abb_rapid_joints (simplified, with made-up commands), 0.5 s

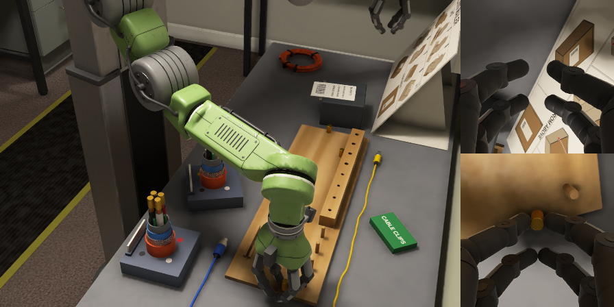R joints 12 6 26 54 32 -104 24, 511 -287 833, 0 -1 -100, 100 -5 0, 10, tips 19 -13 147, 18 14 147, -18 8 147, -18 -8 147. L joints 54 38 -27 103 118 150 -81, 354 574 978, 0 0 -100, 82 58 0, 15, tips 18 16 147, 18 -15 147, -18 -15 147, -18 15 147. Torso joints 847. Base. Camera 794 -866 1626, -45 66 -61, 83 56 0
T_ROB_R: MoveAbsJ [11.7,5.8,25.9,54.4,32.3,-103.8,23.5], v10, fine, tool0;
T_ROB_R: g_MoveTo 10.1;
T_ROB_R: Set_thumb [18.7,-12.5,147.3];
T_ROB_R: Set_index [18.4,13.6,146.9];
T_ROB_R: Set_middle [-18.4,7.9,146.9];
T_ROB_R: Set_ring [-18.4,-7.6,146.8];
T_ROB_L: MoveAbsJ [54.1,38.0,-27.4,102.8,118.0,150.2,-80.9], v10, fine, tool0;
T_ROB_L: g_MoveTo 15.0;
T_ROB_L: Set_thumb [18.4,15.5,146.6];
T_ROB_L: Set_index [18.4,-15.4,146.8];
T_ROB_L: Set_middle [-18.4,-15.4,146.8];
T_ROB_L: Set_ring [-18.4,15.4,146.8];
Set_torso [846.9];
Set_base [0.0,0.0,0.0];

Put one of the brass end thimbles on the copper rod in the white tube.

T_ROB_R: MoveAbsJ [11.7,5.4,26.6,54.8,32.7,-104.7,24.0], v10, fine, tool0;
T_ROB_R: g_MoveTo 0.0;
T_ROB_R: Set_thumb [18.7,-6.8,145.2];
T_ROB_R: Set_index [18.4,6.0,144.8];
T_ROB_R: Set_middle [-18.4,3.3,144.6];
T_ROB_R: Set_ring [-18.4,-3.2,144.9];
T_ROB_L: g_MoveTo 15.2;
T_ROB_L: Set_thumb [18.4,16.2,145.9];
T_ROB_L: Set_index [18.4,-15.7,146.9];
T_ROB_L: Set_middle [-18.4,-15.7,146.9];
T_ROB_L: Set_ring [-18.4,15.7,146.9];
Set_base [-0.1,-0.1,0.0];
